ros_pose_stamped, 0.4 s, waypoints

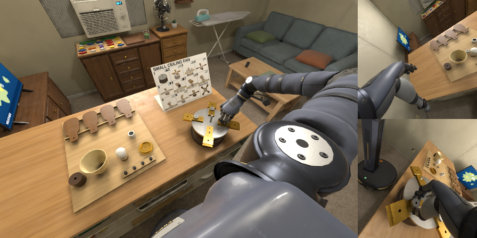R 297 -541 141, -1 -1 -100, 20 98 -1, 19, tips 14 29 124, 24 62 126, 6 64 125, -10 42 56, -22 41 51. L 380 332 432, 0 0 -100, -100 0 0, 96, tips 15 12 123, 21 -106 124, 4 -106 125, -13 -107 122, -28 -104 102. Base. Head -40 50. Camera 109 -49 715, 49 -41 -77, -64 -77 0
right_pose: {position: {x: 0.2974, y: -0.5406, z: 0.1408}, orientation: {x: -0.102, y: -0.995, z: 0.005, w: 0.003}}
right_gripper: {position: 0.0189}
right_thumb: {thumb_x: 0.0137, thumb_y: 0.0287, thumb_z: 0.1242}
right_index: {index_x: 0.0238, index_y: 0.0616, index_z: 0.1258}
right_middle: {middle_x: 0.0063, middle_y: 0.0635, middle_z: 0.1250}
right_ring: {ring_x: -0.0102, ring_y: 0.0425, ring_z: 0.0561}
right_little: {little_x: -0.0217, little_y: 0.0414, little_z: 0.0508}
left_pose: {position: {x: 0.3799, y: 0.3316, z: 0.4317}, orientation: {x: 0.707, y: -0.707, z: 0.000, w: 0.000}}
left_gripper: {position: 0.0960}
left_thumb: {thumb_x: 0.0150, thumb_y: 0.0120, thumb_z: 0.1231}
left_index: {index_x: 0.0211, index_y: -0.1057, index_z: 0.1242}
left_middle: {middle_x: 0.0040, middle_y: -0.1062, middle_z: 0.1253}
left_ring: {ring_x: -0.0125, ring_y: -0.1069, ring_z: 0.1215}
left_little: {little_x: -0.0281, little_y: -0.1044, little_z: 0.1022}
base: {forward: 0.0000, left: 0.0000, turn_left: 0.000}
head: {pan: -0.695, tilt: 0.880}

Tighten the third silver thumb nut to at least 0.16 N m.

right_pose: {position: {x: 0.2975, y: -0.5404, z: 0.1412}, orientation: {x: -0.297, y: -0.955, z: 0.001, w: -0.004}}
right_gripper: {position: 0.0206}
right_thumb: {thumb_x: 0.0127, thumb_y: 0.0268, thumb_z: 0.1242}
right_index: {index_x: 0.0238, index_y: 0.0633, index_z: 0.1258}
right_middle: {middle_x: 0.0065, middle_y: 0.0652, middle_z: 0.1251}
right_ring: {ring_x: -0.0103, ring_y: 0.0427, ring_z: 0.0560}
right_little: {little_x: -0.0209, little_y: 0.0405, little_z: 0.0512}
left_pose: {position: {x: 0.3800, y: 0.3315, z: 0.4319}, orientation: {x: 0.707, y: -0.707, z: 0.000, w: 0.000}}
head: {pan: -0.694, tilt: 0.880}
